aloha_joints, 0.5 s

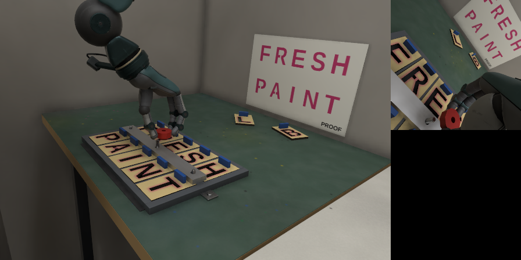R joints 61 79 128 -65 -18, 222 -285 66, -14 -13 -98, 69 -73 0, 27, tips 15 25 124, 23 67 125, 7 67 125. Torso joints 914. Base. Camera -320 -415 285, 93 11 -36, 14 -99 5
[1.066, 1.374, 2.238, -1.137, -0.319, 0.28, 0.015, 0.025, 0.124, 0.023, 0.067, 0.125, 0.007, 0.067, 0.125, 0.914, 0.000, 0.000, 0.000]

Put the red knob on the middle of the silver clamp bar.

[1.029, 1.403, 2.247, -1.179, -0.306, 0.13, 0.016, 0.038, 0.121, 0.023, 0.061, 0.124, 0.006, 0.061, 0.123, 0.914, 0.000, 0.000, 0.000]
